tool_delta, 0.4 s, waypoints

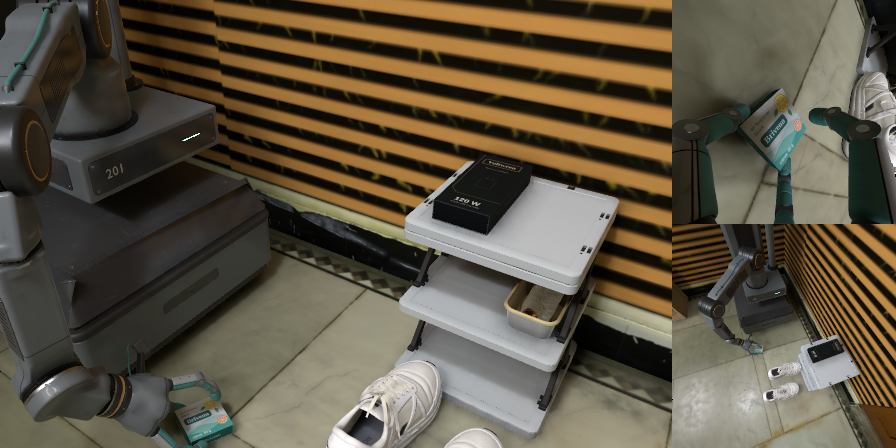R -224 757 634, 59 71 39, 77 -35 -53, 77, tips 0 -51 146, 35 20 146, -42 25 147. Camera 794, 0 53 85, 100 0 0

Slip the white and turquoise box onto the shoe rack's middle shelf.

R524513493500500500485t500503500i500500499m503497500
